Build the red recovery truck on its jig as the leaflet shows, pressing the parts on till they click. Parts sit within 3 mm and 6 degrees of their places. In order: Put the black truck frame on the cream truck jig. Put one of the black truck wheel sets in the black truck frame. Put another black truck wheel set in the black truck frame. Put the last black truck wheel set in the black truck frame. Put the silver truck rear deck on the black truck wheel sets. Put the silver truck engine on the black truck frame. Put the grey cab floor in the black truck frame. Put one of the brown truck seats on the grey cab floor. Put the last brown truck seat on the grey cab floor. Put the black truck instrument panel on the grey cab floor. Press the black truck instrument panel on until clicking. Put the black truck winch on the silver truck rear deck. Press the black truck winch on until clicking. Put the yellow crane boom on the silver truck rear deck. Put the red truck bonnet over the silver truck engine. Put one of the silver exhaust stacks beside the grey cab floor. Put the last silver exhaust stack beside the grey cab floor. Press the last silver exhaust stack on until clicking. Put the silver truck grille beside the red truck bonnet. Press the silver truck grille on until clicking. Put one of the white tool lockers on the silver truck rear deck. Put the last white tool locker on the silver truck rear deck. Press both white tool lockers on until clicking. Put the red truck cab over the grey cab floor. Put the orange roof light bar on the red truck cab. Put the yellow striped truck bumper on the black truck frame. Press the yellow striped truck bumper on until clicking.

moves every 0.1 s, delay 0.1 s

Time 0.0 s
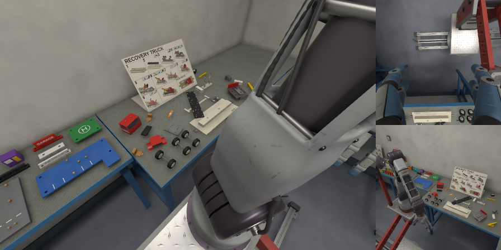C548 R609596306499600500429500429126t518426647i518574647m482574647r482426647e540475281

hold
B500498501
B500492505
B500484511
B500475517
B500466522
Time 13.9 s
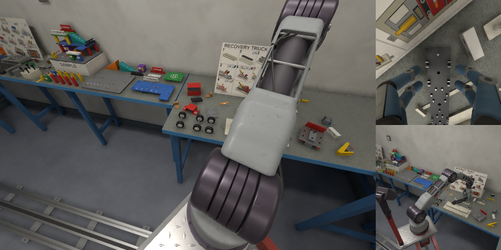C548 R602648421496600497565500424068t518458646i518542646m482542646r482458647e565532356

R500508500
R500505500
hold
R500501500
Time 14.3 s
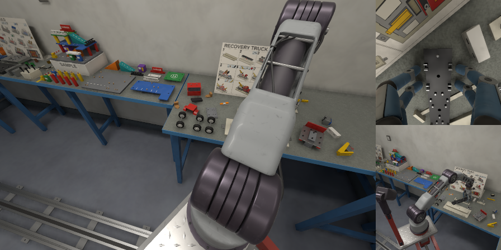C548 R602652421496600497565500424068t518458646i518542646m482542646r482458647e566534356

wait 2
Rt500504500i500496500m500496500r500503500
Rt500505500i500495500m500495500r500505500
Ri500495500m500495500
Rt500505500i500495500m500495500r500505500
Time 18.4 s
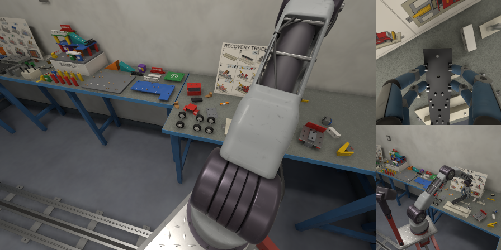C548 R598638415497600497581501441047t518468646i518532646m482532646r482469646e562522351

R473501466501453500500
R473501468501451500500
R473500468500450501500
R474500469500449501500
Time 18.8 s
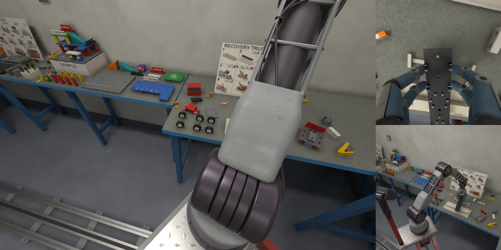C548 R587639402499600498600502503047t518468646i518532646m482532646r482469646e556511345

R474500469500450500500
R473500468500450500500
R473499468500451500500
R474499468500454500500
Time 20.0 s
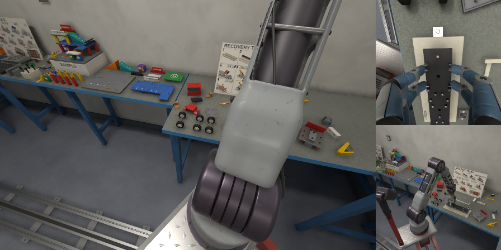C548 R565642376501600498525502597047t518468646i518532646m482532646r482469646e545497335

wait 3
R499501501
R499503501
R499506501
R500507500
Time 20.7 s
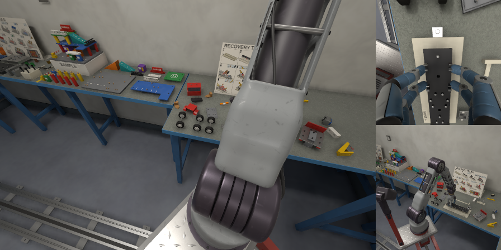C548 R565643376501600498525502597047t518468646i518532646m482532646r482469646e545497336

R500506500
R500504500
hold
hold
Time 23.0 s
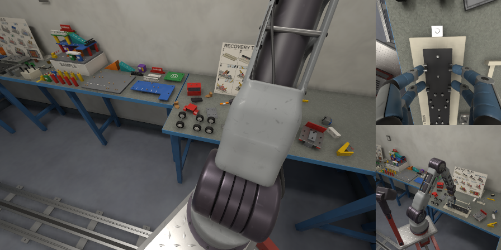C548 R565645376501600498525502597054t518465646i518535646m482535646r482465646e546499338

Rt500488500i500512500m500512500r500488500
Rt500489500i500512500m500512500r500489500
Rt500489500i500511500m500511500r500489500
Rt500489500i500511500m500511500r500489500
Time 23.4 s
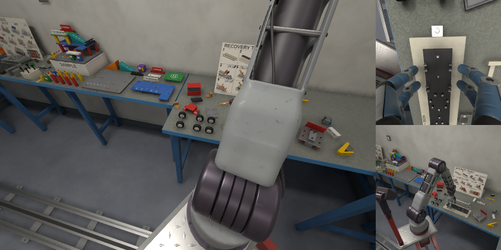C548 R565645376501600498525502597081t518451646i518548646m482548647r482452647e546499338

Ri500508500m500508500r500491500
Ri500505500m500505500
hold
hold
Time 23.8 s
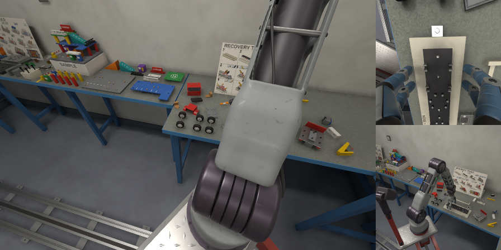C548 R565645376501600498525502597099t518442646i518558647m482558647r482442647e546499338

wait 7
R500498500
R500492500
R498485500
R487482502
R472484503
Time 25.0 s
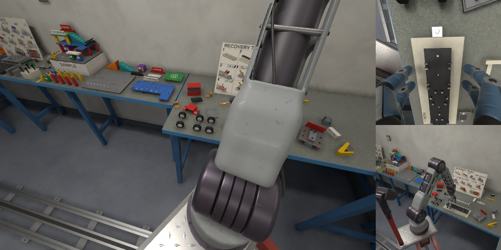C548 R565642376501600498525502597100t518442646i518558647m482558647r482442647e545497336

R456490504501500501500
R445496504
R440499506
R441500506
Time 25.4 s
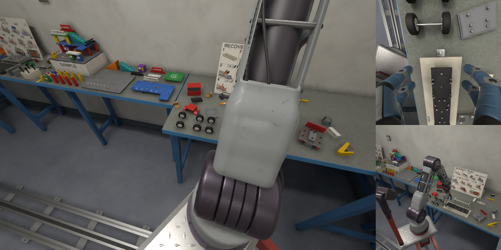C548 R549638378501600499525501597100t518442646i518558647m482558647r482442647e535493334

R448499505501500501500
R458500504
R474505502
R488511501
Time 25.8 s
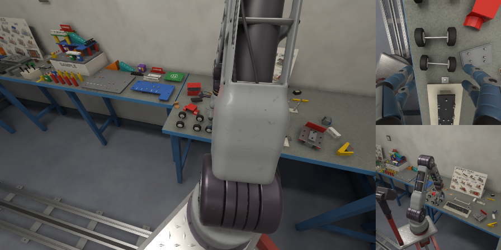C548 R528638380501600500525500597100t518442646i518558647m482558647r482442647e523492335

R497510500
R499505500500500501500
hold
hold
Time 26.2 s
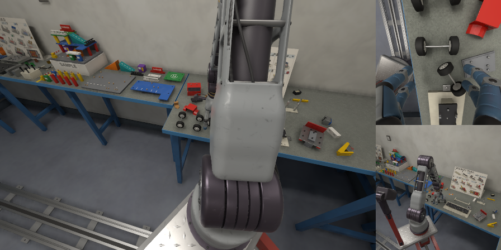C548 R525641380500600500525500597100t518442646i518558647m482558647r482442647e522494338

hold
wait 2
R498493500
R494485502
R484480504
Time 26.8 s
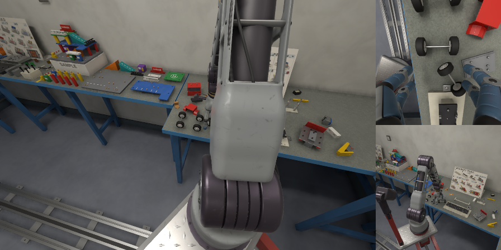C548 R525640380499600500526501597100t518442646i518558647m482558647r482442647e522493337

R474479507
R469478508
R471479508
R479491505
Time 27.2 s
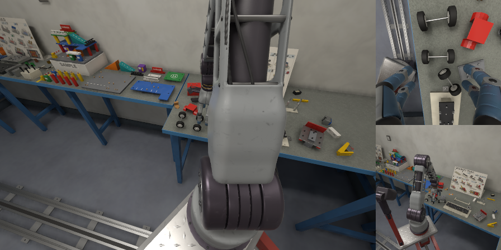C548 R516632382500600500526500597100t518442646i518558647m482558647r482442647e517489332

R489504503
hold
R499503500
hold
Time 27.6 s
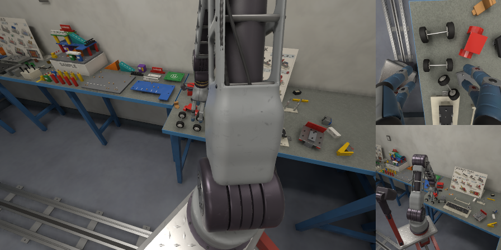C548 R511631384500600499526501597100t518442646i518558647m482558647r482442647e514490332

hold
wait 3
R500503500
R500506500
R500510500
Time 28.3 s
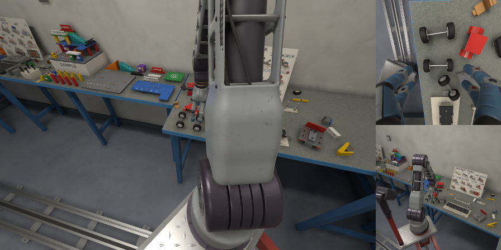C548 R510631384500600500525500597100t518442646i518558647m482558647r482442647e514490332

R500513501
R500518500
R500520500
R500520500
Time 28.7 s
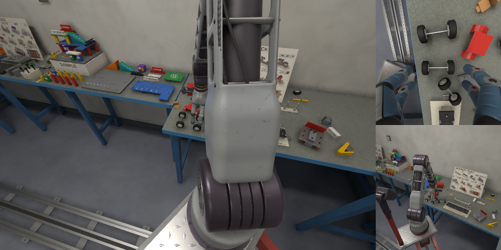C548 R510636384500600499525501597100t518442646i518558647m482558647r482442647e513492336

R500520500
R500518500
R500517500
R500513500
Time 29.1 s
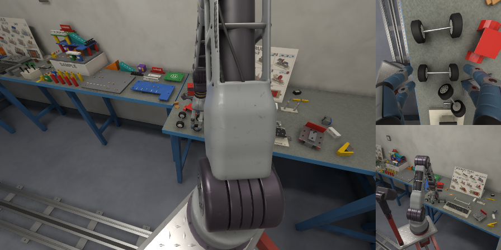C548 R510644384500600499526501597100t518442646i518558647m482558647r482442647e513497342

R500511500
R500507500
R500505500
hold
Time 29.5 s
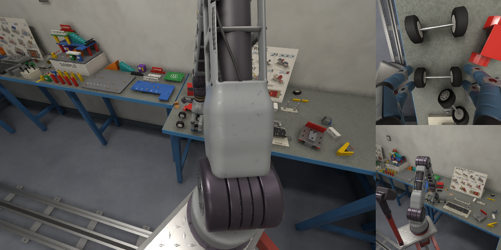C548 R510649384500600499526501597100t518442646i518558647m482558647r482442647e513500345

hold
hold
Rt500508501i500496500m500497500r500503500
Rt500509501i500495500m500495500r500505500
Rt500507500i500495500
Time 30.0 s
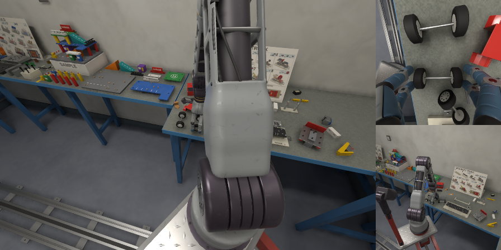C548 R510649384500600500526501597095t518446647i518556647m482557647r482443647e513500345

Rt500501500i500495500m500495500r500505500
Ri500495500m500495500r500505500
Rt500495500i500495500m500495500r500505500
Ri500501500m500495500r500505500
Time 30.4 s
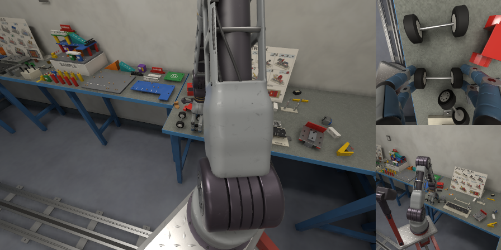C548 R510649384500600500526500597087t518448647i518552646m482551647r482448647e513500345

Rt500503500i500493500m500494500r500507500
Rt500513500i500482500m500483500r500518500
Rt500521499i500470497m500472497r500529497
Rt500519499i500470497m500470497r500532497
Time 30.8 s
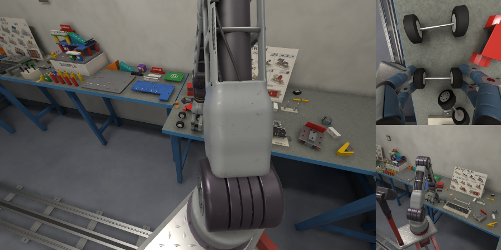C548 R510649384500600500526501597083t518449647i518549647m482549647r482449646e513500345

hold
hold
Rm500472497
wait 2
R500492500
R501482500
R505470500
R513466499
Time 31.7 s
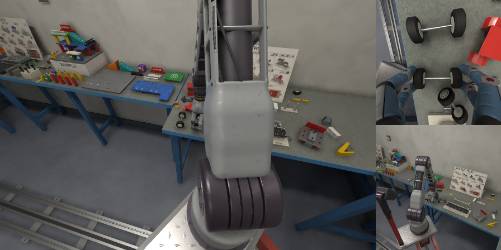C548 R511646384500600500525500597083t518449647i518548647m482548647r482449646e513498343

R530467496
R547475494
R560486493
R565495492
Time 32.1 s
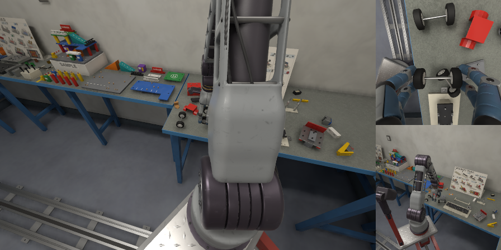C548 R521633383499600500525500597083t518449647i518548647m482548647r482449646e520491333

R565499492
R561499492
R553500494
R543501495
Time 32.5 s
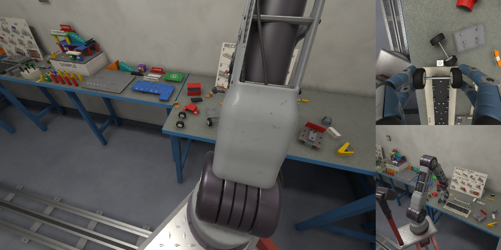C548 R546632380499600500525501597083t518449647i518548647m482548647r482449646e533490330

R527506497
R513511498
R504510500
hold
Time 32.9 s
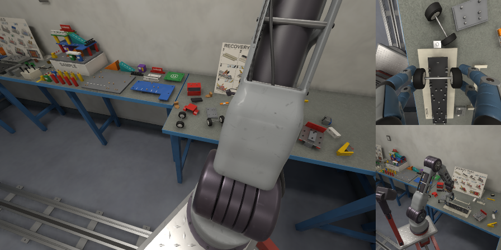C548 R559634378499600500526501597083t518449647i518548647m482548647r482449646e540492331

hold
hold
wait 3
R499501500
R499504500500499500500
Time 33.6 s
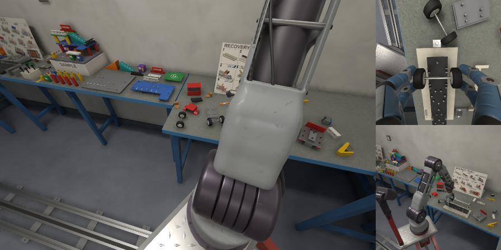C548 R559635378499600500525500597083t518449647i518548647m482548647r482449646e541493332

R499509500
R500513500
R500515500
R500515500
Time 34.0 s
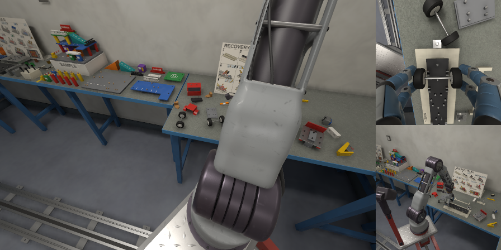C548 R559639378499600500525501597083t518449647i518548647m482548647r482449646e541494334

R500513500
R500510500
R500507500
R500504500
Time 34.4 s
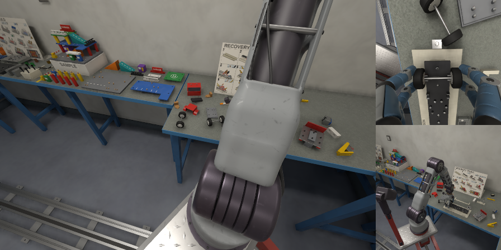C548 R559644378499600500525501597083t518449647i518548647m482548647r482449646e543498337

R500501500
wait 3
R500500500
hold
hold
R500501500
R500502500
hold
hold
Rt500509500i500485500m500486500r500516500
Rt500499500i500500501m500500501r500500501
R500500500i500501500m500501500r500499500
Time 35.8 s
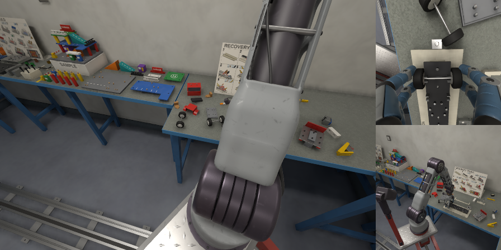C548 R559645378499600500525501597083t518449647i518549647m482548647r482449646e543498338

R500499500
R500494500t500499500i500500499m500500499r500500499
R500486500500501500500i500501500m500501500r500499500
R499476501500504500500t500495500i500505500m500505500r500496500
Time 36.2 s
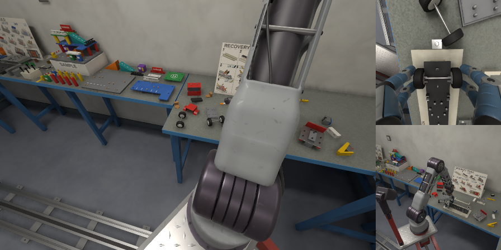C548 R559644378499600500525501597087t518447647i518551647m482551647r482447646e543498338

R496470502500510500500t500494500i500508500m500508500r500492500
R485473506500520500500t500495500r500495500
R473482510500530500500t500498500i500504500m500504500r500498500
R464492513499537500500i500501500
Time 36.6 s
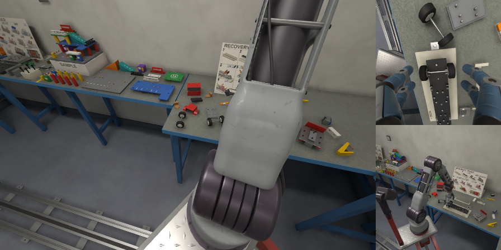C548 R556634379499600500538500592099t518442647i518557647m482557647r482441646e539492331

R462497513500540501500
R463501513500539501500
R466504512500536500500
R473512510500531500500
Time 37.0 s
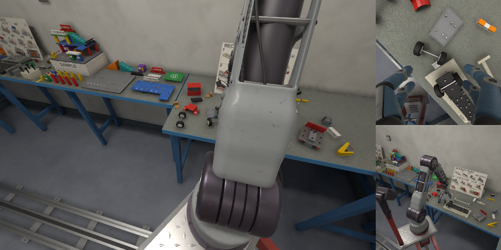C548 R542632384499600500580501561101t518441647i518558647m482559647r482441646e531491333

R480519507500525500500
R490521504500515501500
R495517502500507501500
R500510500
